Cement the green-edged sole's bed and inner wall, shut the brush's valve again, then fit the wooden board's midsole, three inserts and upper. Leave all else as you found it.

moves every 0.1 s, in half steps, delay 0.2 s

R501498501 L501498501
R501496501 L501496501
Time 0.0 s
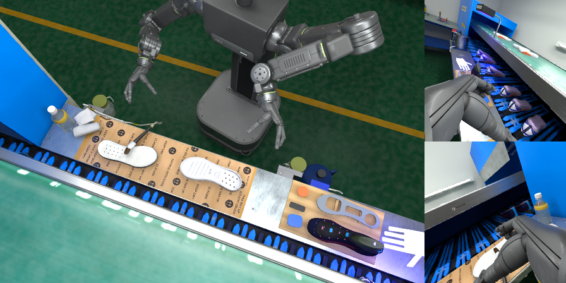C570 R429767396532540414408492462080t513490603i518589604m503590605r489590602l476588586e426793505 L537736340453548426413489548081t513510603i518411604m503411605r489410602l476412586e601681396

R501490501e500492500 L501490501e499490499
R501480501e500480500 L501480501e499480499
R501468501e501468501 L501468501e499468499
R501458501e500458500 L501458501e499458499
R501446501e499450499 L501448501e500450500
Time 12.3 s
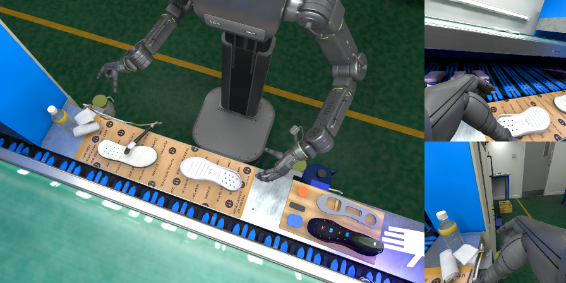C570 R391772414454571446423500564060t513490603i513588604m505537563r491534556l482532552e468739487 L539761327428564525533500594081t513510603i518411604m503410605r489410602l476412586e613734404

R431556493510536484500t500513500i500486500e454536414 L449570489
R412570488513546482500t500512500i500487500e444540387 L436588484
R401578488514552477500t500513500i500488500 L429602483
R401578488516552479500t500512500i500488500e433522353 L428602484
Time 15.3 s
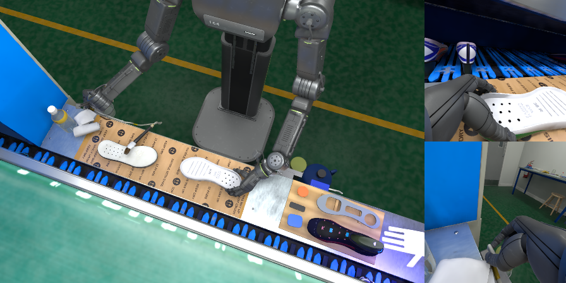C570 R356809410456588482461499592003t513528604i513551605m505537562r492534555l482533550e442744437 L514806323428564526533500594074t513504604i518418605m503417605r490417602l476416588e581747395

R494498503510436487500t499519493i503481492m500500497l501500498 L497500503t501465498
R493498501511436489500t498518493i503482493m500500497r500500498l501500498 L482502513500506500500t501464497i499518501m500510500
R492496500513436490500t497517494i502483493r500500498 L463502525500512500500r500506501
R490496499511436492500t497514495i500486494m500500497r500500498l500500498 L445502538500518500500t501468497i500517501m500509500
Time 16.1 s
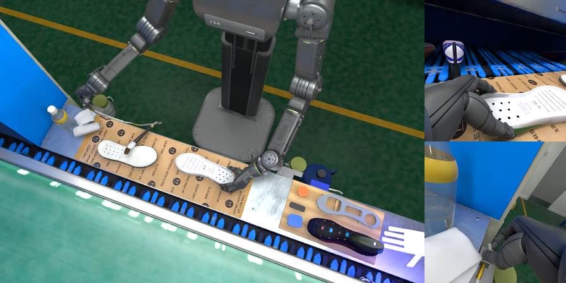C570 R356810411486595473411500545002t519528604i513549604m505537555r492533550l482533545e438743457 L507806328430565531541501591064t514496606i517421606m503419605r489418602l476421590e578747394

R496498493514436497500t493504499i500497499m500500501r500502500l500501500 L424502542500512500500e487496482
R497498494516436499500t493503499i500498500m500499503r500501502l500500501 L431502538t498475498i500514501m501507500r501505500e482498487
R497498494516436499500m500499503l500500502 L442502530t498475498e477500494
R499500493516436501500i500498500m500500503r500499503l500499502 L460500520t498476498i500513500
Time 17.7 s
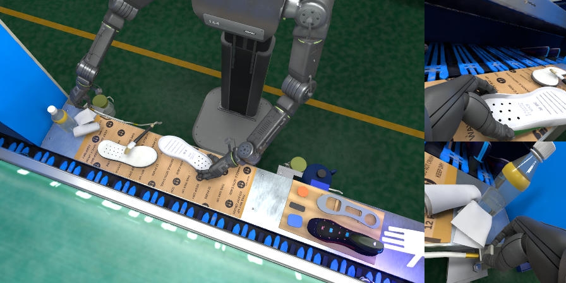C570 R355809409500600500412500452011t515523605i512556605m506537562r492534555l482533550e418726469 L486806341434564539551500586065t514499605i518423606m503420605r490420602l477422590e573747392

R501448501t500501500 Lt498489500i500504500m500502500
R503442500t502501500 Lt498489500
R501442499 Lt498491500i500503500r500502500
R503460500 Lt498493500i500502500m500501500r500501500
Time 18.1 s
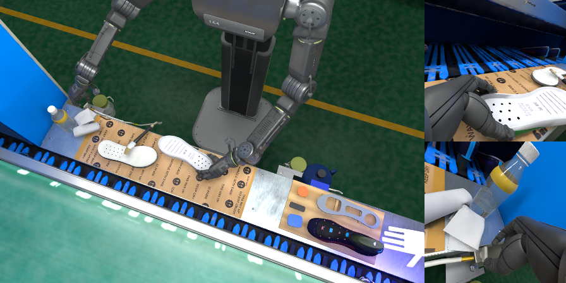C570 R355804410500600500409500459014t511521604i512557605m506537562r492534555l482533550e419726472 L486806341434564539551500586066t514500605i518422606m503420605r490420602l477422590e573747392

Lt498495500i500501500
Lt499497500i500500501m501500500r500501500
Lt499498500
Li500499500r499501500
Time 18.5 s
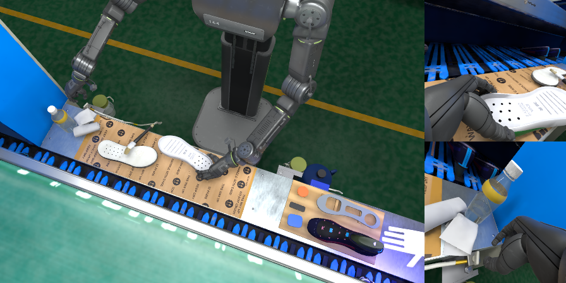C570 R355797410500600500409500459013t512522604i512557605m506537562r492534555l482533550e418723475 L486806341434564539551500586068t513501604i518421605m503419605r490419602l477422590e573747392

Lt499496501i500501500m499501500r499502500
Rt500499501i500501501m500500501 Lt499493501i500502500l499499500
Rt500492502i500509502m499500510r500499504l500499501 Lt499492501i500504500m499502500l499500500
Rt500481501i501519501m498512529r499501521l501497511 Li500503500m500503500r500503501l499501501
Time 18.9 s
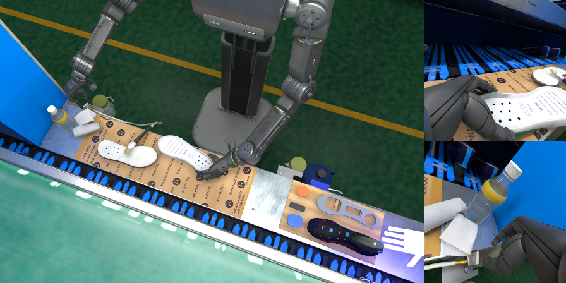C570 R355797410500600500409500459013t512522604i512557605m506537562r492534555l482533550e418723475 L486806340434564539551500586071t513502604i518420606m504418605r490418602l477422590e573747392

Rt500474499i504526499m497531539r497524543l499508532
Rt500476497i504521497m498548530r497548541l494535539
Ri504512497m500536513r499549523l493553524 Lr500502500
Rm501522501r500530505l495543504
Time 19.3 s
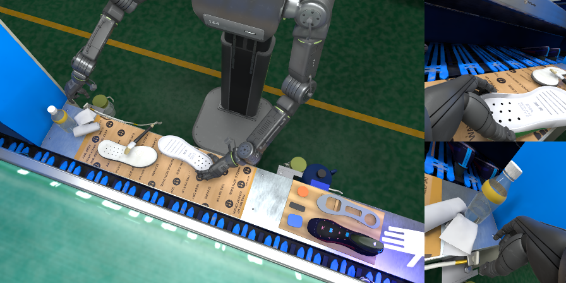C570 R355797410500600500409500459045t512504606i514577607m504548592r491536580l483530565e418723475 L486806340434564539551500586070t513502604i518420605m504418605r490418602l477422591e573747392

Rm501510500r501514498l499522495
Rm500506500r500508498l501508496
Rl500505497
hold
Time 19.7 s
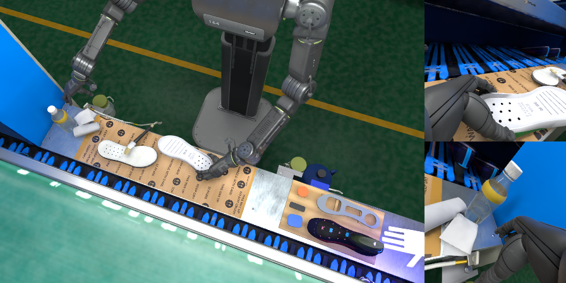C570 R355797410500600500409500459080t512490603i517585606m504587605r490585603l476583588e418723475 L486806340434565539551500586070t513502604i518420605m504418605r490418602l477422591e573747392

Rr500501500
hold
R511498494497504500500t500511502i500497500m500495500r500493500l500494503
R530498482493512501500t500516502i500491500m500489500r500487500l500489505e518520501
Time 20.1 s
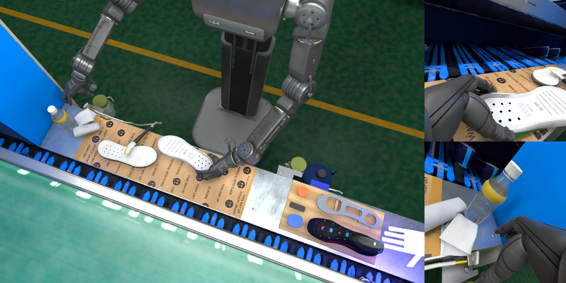C570 R355797410500600500409500459080t512489603i517585605m503589605r490590602l477585587e418723475 L486806340434565539551500586070t513502604i518420605m504418605r490418602l477422591e573747392

R554498466487524501500t500515501i500492499m500488500r500488500l500489504e542540497
R577498449480534503500t500510500i500495499m500488500r500488500l500489502e566562490
R594500438476542504500t500510500i500493499m500488500r500487500l500488500e588576478
R603500431473546504500t500512500i500489500m500488500r500488500 Lt500493501l498500500
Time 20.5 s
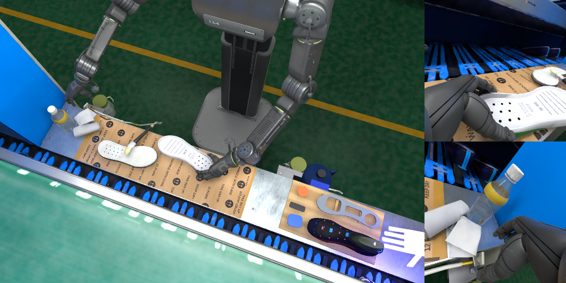C570 R359797407500600497407499464062t512503605i517576606m503579605r490579602l477575592e420725475 L486806340434565539551500586070t513502604i518420605m504418605r490418602l477422591e573747392

R605500427472546503500t500506500i500489500m500488500r500493500l500497500
R606500428472546503500t500503500i500495500m500495500r500495500l500499500
R608500427472546503500t500503500i500495500m500496500r500496500l500499500 Lt500492501r500503501
R609502428472548503500t501511498i500494499m500498499e609548434 Lt500490501i499504501
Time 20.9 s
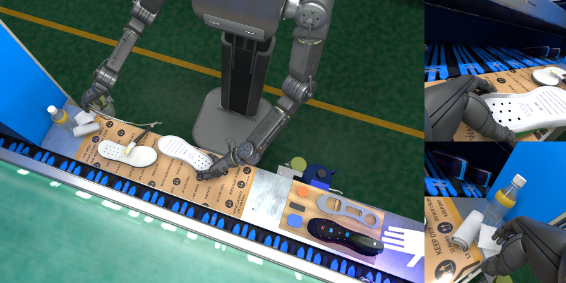C570 R375797396496598483401494489037t512515605i517566606m503564605r490565602l477564592e436738471 L486806340434565539551500586070t514502605i518420605m504418605r490418602l477422591e573747392

R608502427472548503500t500502500i500497500m500499500e584534437
R608502427473548504500t500499500e558522442 Lt500489501m500503501r500502500
R606502428473546504500e558516437 Lt500486501i500506501m500504501
R603500428472546506500e568514429 Lt500483500i500508500m500505500r500503500
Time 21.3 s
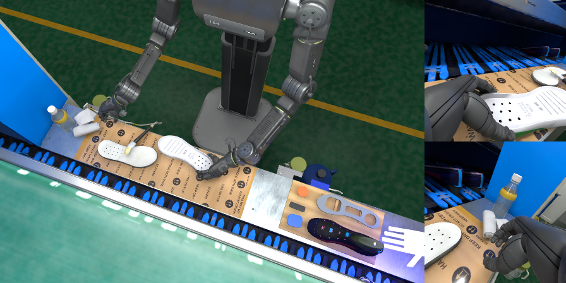C570 R392797383488594469402493518026t513522604i517560605m503561605r490561602l477563592e454747460 L487806340434565539551501586070t514502605i518421606m504418605r490418602l477423591e573747392

R595500437475542503500 Lt500480500i500509500m500506500r500504501
R578500448479534501500 Lt500479500i500510500m500506500
R554500463484522501500 Lt500483501i500507501m500505500r500503500
R530500482 Lt499489501i499504501m500503500r500501500l497500500
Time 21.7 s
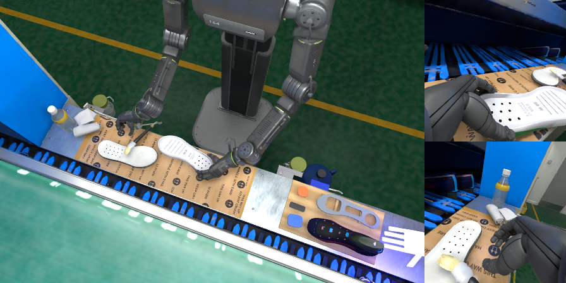C570 R409798371476589460410495544030t512518605i517560606m503561605r490561602l477563592e464750450 L487806340434565539551501586068t514501605i518421606m504419606r490418602l477422591e573747392

R513500493 Lt499492501i499503501m500502500
Lt499494500r500503500
Lt500490500i500505500m500503500l497499500
Lt500484500i500508500m500505500
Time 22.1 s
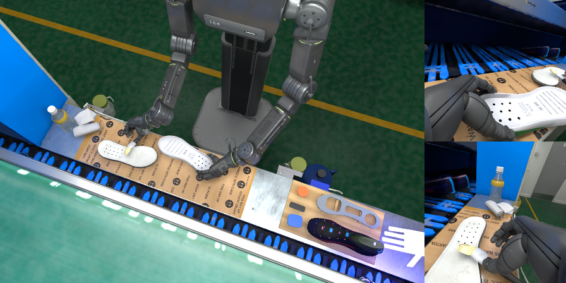C570 R415798366471586457415498552030t512518605i517560606m503561605r490561602l477563592e470750444 L487806340434564539551501586068t514501605i518421606m504419606r490418602l477423591e573747392

R501502501 Lt500485501i500506500m500504500r500504501
R500516503 Lt500489501i500504500m500503500r500502501
R500530503 Lt500492501i500502500m500502500
R500540503 Lt500495500i500501500m500501500r500501500
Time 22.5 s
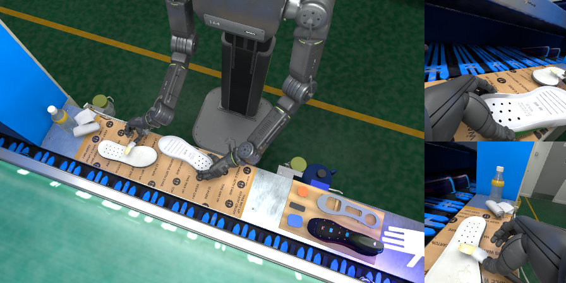C570 R416798366472586457415498552030t512518605i517560606m503561605r490561602l477563592e470750444 L487806340434565539551501586068t514501604i518421606m504419605r490419602l477422591e573747392

R501542501 Lt499496500r500500499l498500500
R501540501 Lt499497500i500501500
R501534501 Li500500501m499501500r500501500
R501524501 Lt500497501r500502501l499500500
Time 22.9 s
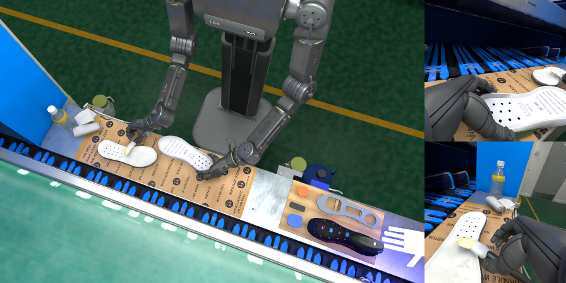C570 R415804366471586457415498552030t512518605i517560606m503561605r490561602l477563592e470750443 L487806340434565539551501586069t514502604i518421605m504419605r490418602l477422591e573747392

Lt500498501i500501500
Lt500496501m500501500
Rt500503500i500496500m500497500r499498501l500497500 Lt500492501i500503500m500502500l498499500
Rt500505500i500494500m500495500r499496501l500495500 Lt500485501i500506501m500504500
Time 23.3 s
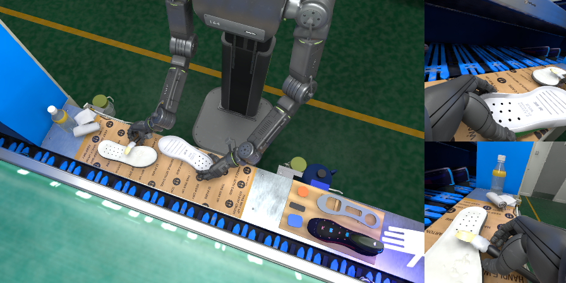C570 R416808366471585457415498552030t512518605i517560606m503561605r490561601l477563592e469750442 L487806340434564539551501586071t514503604i518420606m503418605r490418602l477422591e573747392

Rt500505500i500494500m500495500l500495500 Lt500482501i500508501m500505500r500503500
Rt500505500i500494500m500495500r499496500l500495500 Lt500484501l498500500
R500506500t500504500i500494500m500495500r499495500l500495500 Lt500486501i500507501
Rt500504500i500494500m500495500l500495500 Lt500487501i500506501r500504501l499501500
